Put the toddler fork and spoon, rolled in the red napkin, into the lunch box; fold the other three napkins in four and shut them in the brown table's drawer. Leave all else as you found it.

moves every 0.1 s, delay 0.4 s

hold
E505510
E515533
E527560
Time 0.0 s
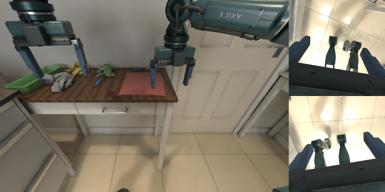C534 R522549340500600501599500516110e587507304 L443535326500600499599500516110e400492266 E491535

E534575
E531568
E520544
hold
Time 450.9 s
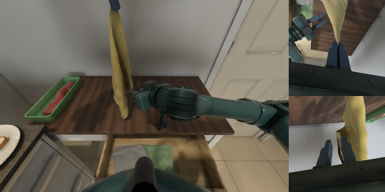C542 R493569336453548574415500447021e592564300 L482508345521597509495492600001e428481284 E500542

R496504506
R499501502
hold
hold
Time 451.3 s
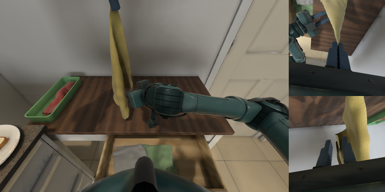C542 R489572340457550575413500450021e585564303 L482508345521597509495492600001e428481284 E500542

hold
R499501502
R497503504
R496505506
R496505507
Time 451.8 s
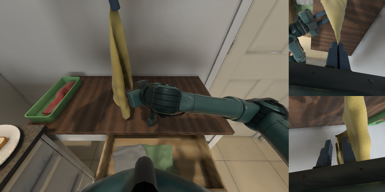C542 R489573341457550575413500450021e585565303 L482508345521597509495492600001e428481284 E500542

R496505506
R496504504
R498502502
hold
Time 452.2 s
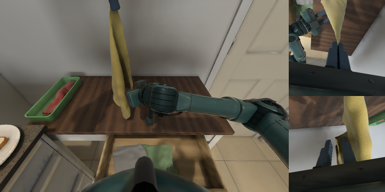C542 R487574343457550575413500450021e584566303 L482508345521597509495492600001e428481284 E500542

hold
R500500500500500500493
hold
hold
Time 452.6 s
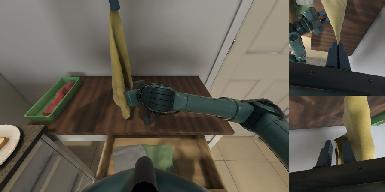C542 R486575345457550575413500450021e583566303 L482508345521597509495492600001e428481284 E500542

hold
R500500500500500500495
hold
R500500500500500500497
hold
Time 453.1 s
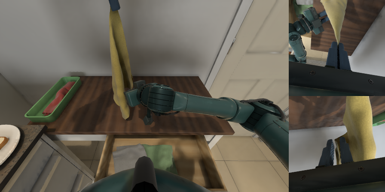C542 R486575345457550575413500450014e583566303 L482508345521597509495492600001e428481284 E500542

R500500500500500500497
hold
hold
R500500500500500500504
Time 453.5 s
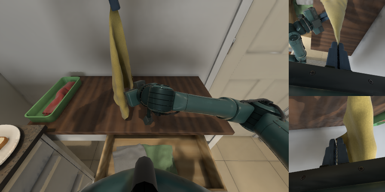C542 R486575345457550575413500450002e583566303 L482508345521597509495492600001e428481284 E500542

hold
hold
hold
hold
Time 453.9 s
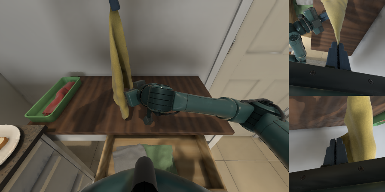C542 R486575345457550575413500450002e583566303 L482508345521597509495492600001e428481284 E500542

hold
R505495496496496498500 L500501499500501499500
R512490491493493496500 L499503498
R518485488492491495500 L498504498500501498500
R521482487492490494500 L498504498
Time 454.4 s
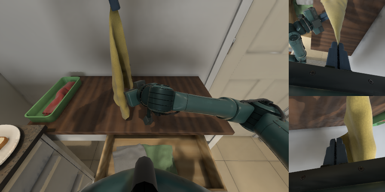C542 R486575345457550575413500450002e583566303 L482508345521597509495492600001e428481284 E500542

R523480488492491495500 L498505498500501498500
R523480489493491495500e522475493 L498506497500501497500
R521482493493490492500 L497506497500500496500
R519482497492489491500 L497506496500500496500
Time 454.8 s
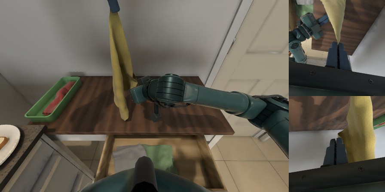C542 R491572341453558567418500443002e589561303 L481509345523597509496492600001e425481284 E500542

R518483498492488490500 L497507496499501496500e485507501
R518482497493488490500 L497507496499501496500e485509503
R518482498493488490500 L497508496499501496500e485510502
R518482498493488491500 L497508495499501496500e485510502
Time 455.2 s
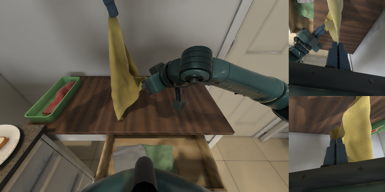C542 R501563337451569553427501431002e598550300 L480512344527596508496492600001e421482283 E500542

R518482497493488491500 L496508495499501496500
R518482497493488490500 L496509496499500496500
R517482497493488490500 L496509495499500496500
R517481498493489490500 L496509495499501496500
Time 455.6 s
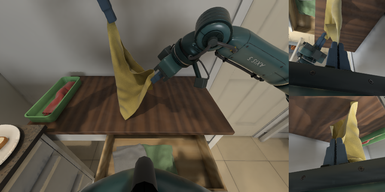C542 R509555336454581536441503419002e601542299 L479515342533594507497493600001e414485283 E500542

R518480498495488489500 L494509494499501496500
R518479498497488488500e492474501 L493510493499501495500
R517478498497488487500e494466497 L493511492498501495500
R517477498497488487500e493463495 L492512492498501496500
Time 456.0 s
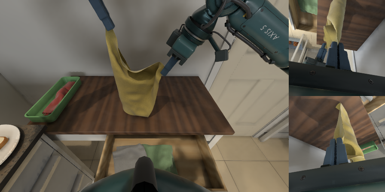C542 R517547334461590519457501410002e599535300 L478519340538592506498495600001e408489283 E500542

R518478499498487488500e493467494 L492512492498501496500
R516480499498487488500e491471495 L493510492498501495500
R513484499498488488500e488473496 L494508493498501495500
R511488500498489488500e489475495 L495506495499500496500
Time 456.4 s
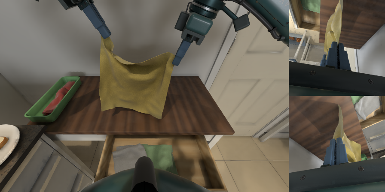C542 R524538333476597507474501403002e596524301 L475523337545589503499497600001e400493281 E500542

R507493500499493492500e493484496 L498504498499500498500
hold
hold
hold
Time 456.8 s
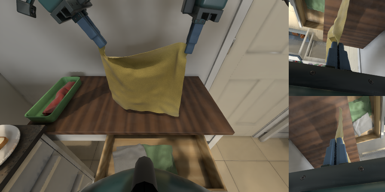C542 R531529333493600501493501400002e592511298 L472527333551586500500499600001e394497279 E500542

hold
hold
hold
hold
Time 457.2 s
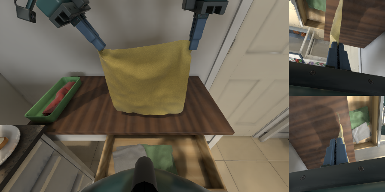C542 R533528333500600500499500400002e590507297 L471529333553585500500500600001e392499279 E500542

hold
hold
hold
hold
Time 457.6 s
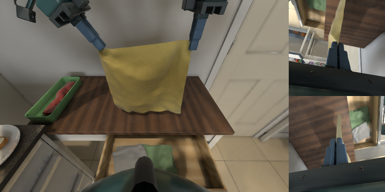C542 R533528333500600500499500400002e590507297 L471529333553585500500500600001e393499279 E500542

hold
hold
hold
hold
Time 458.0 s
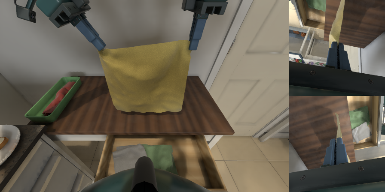C542 R533528333500600500499500400002e590507297 L471529333553585500500500600001e393498279 E500542

hold
hold
hold
hold
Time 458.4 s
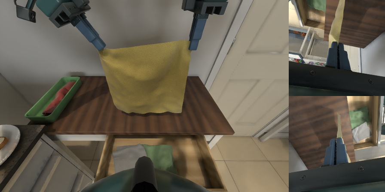C542 R533528333500600500499500400002e590507297 L471529333553585500500500600001e393498279 E500542

hold
hold
hold
hold
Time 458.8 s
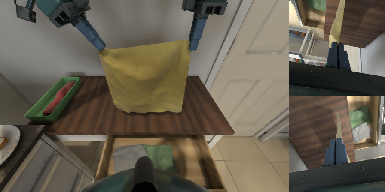C542 R533528333500600500499500400002e590507297 L471529333553585500500500600001e393498279 E500542

hold
hold
hold
hold
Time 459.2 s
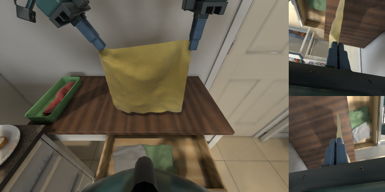C542 R533528333500600500499500400002e590507297 L471529333553585500500500600001e393499279 E500542

hold
hold
hold
hold
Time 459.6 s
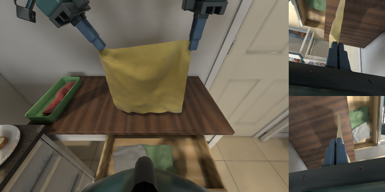C542 R533528333500600500499500400002e590507297 L471529333553585500500500600001e393499279 E500542

hold
hold
R502500499500499500500 L499499499500500498500
R504501498e505496495 L498498498500500497500
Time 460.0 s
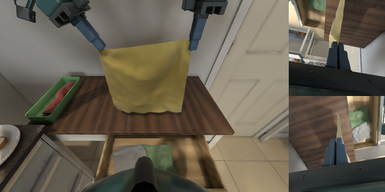C542 R533528333500600500499500400002e590507297 L471529333553585500500500600001e393499279 E500542

R505501497e507495493 L498497497500500497500
R506501496e508496493 L498497496500500497500
R506501496e507496493 L499497497500500496500
R505501497e506496494 L499498498500500497500
R503500499499500501500e503498497 L498499499500500498500
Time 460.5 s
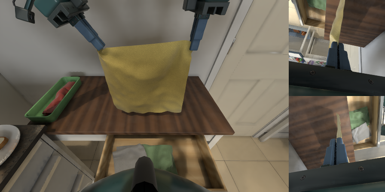C542 R534528332500600500500500400002e591506296 L471528332554584500500500600001e391499278 E500542

hold
R500500500500500500500 L500500500
hold
hold
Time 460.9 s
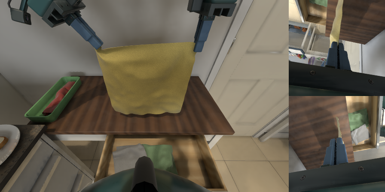C542 R536528331500600500500500400002e594504294 L470527331559581500500500600001e389501277 E500542

hold
hold
hold
hold
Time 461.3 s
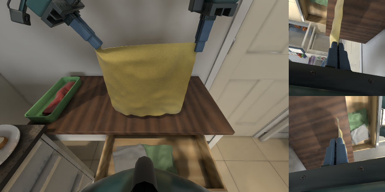C542 R536528331500600500500500400002e594504293 L470527331559580500501500600001e389501276 E500542

hold
hold
hold
hold
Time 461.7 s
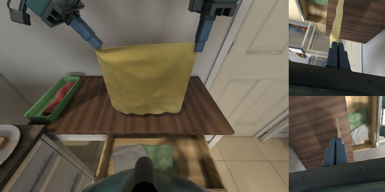C542 R536528331500600500500500400002e594504293 L470527331559581500500500600001e389501276 E500542

hold
hold
hold
hold
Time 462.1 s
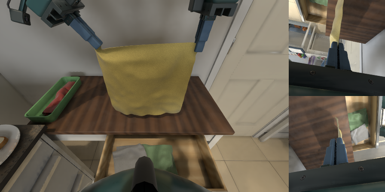C542 R536528331500600500500500400002e594504293 L470527331559581500500500600001e389501276 E500542

R500500495 L500501495
R501501489e506495493 L500501489
R501501484e509490488 L501501483
R501501480e509489486 L501502480500500501500
R500501478e509489485 L501503478
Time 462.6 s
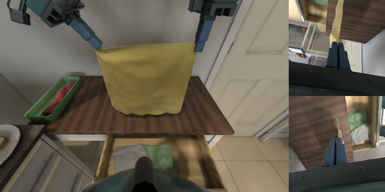C542 R536528331500600500500500400002e594504293 L470527331559581500500500600001e389501276 E500542

R500502477500500500500e509488484 L501503477
R500502478e508489484 L501503478
R500503480e508494487 L500504480
R500508482 L500508482
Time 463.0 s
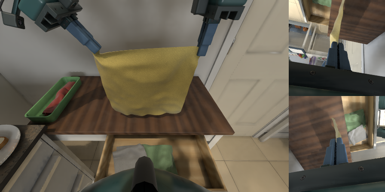C542 R537529324500600500500500400002e597501289 L470527324559581500500500600001e386502273 E500542

R500512484 L500513484
R500516486 L500517486
R500519487 L500519487
R500518489 L500518489
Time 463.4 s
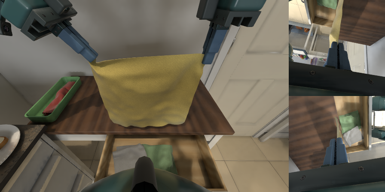C542 R537530315500600500500500400002e601496283 L471529315558581500500500600001e382503268 E500542

R500515492 L500515493
R500510501 L500511501500500501500e499500499
R501507509 L500507509e503496503
R501504516 L500503516500499501500
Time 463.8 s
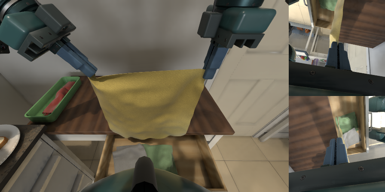C542 R537537308500600500500500400002e605499281 L471536308558581500500500600001e379507265 E500542

R500503520 L499503520500499501500
R500503523 L499503523500500502500
R500503524 L500503524
R500503524501500500500e492500507 L500503524
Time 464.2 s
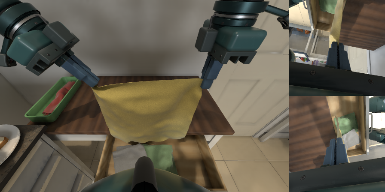C542 R537542308500600500500500400002e606501282 L471541308558582500500500600001e378507265 E500542

R500504524e492500507 L500503524500500501500
R500505523e492502508 L499505523
R501507523 L500507523501499502500
R500509523 L500508523
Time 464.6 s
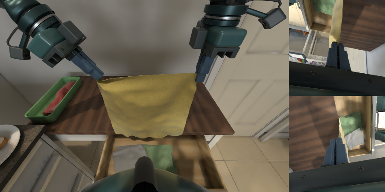C542 R537543318500600499500499400002e603502286 L471542318556583500500500600001e382506270 E500542

R500509523 L500508524500500501500
R500510523 L499509524500500501500e511499513
R500510523 L499509523
R500510522 L500509522500500501500
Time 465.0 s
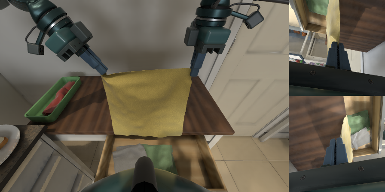C542 R537545328500600500500500400002e600503289 L471544328555584500500500600001e386505276 E500542

R500510522 L500510522500500502500
R501510522501500500500 L500511522501500502500
R500511521502500500500 L499511521502499501500
R500512521503500500500 L499511521503499501500
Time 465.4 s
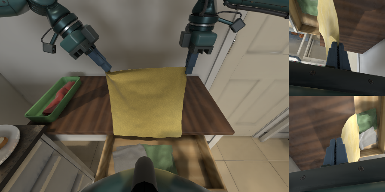C542 R537550338500600500500500400002e596506293 L471548338554584500500500600001e390506282 E500542

R500513522503500500500 L499512522503500501500
R500512522503500500500 L500512522503500501500e511503511
R500512521503500500500 L500512521502500501500e511503510
R500511518503500500500 L500511519502500501500e510504509
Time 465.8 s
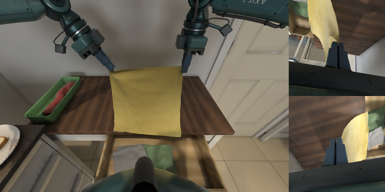C542 R537554348500600501500501400002e592509297 L471553348552585501500499600001e395508288 E500542

R501510517 L500510517503499501500
R501508514502500500500 L499508514503499501500
R500506510503499500500 L499506510502500501500
R500504505 L499503506
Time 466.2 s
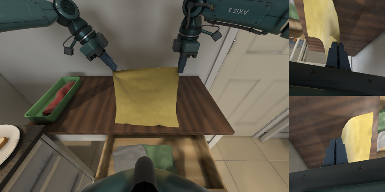C542 R536560357500600505500505400002e588512301 L471558357551586504500495600001e400510293 E500542

L500501502501500501500
hold
R500499500
hold
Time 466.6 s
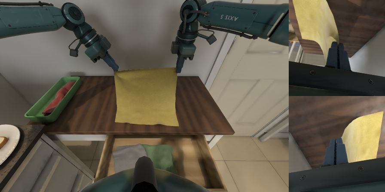C542 R537563363500600508500508400002e586514303 L471562363550586507500492600001e402512296 E500542

hold
hold
hold
hold
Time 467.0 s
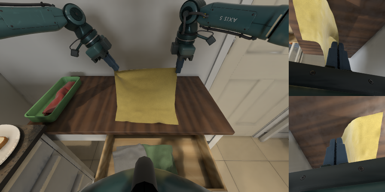C542 R537563364500600509500509400002e586514303 L471562364549587508500491600001e403512296 E500542

hold
R500505506502500500500 L500504507502500500500
R500510513504501500500 L500510514503500501500
R501515520504501499500 L500516519503500501500
R501518524504500499500 L500519523504500501500
R501519524504500500500 L500520525505499501500
R501518524505500500500 L500519525504499501500
R501515521505500500500 L500515521504500501500
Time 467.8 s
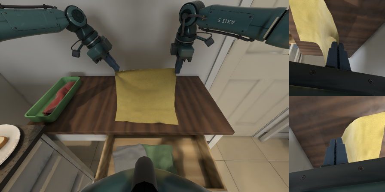C542 R537565367500599511500511401002e585515303 L471564367549587510500489599001e404513298 E500542

R500512516504500500500 L500512516504500501500
R500506508 L499507508503499501500
L500502502
hold
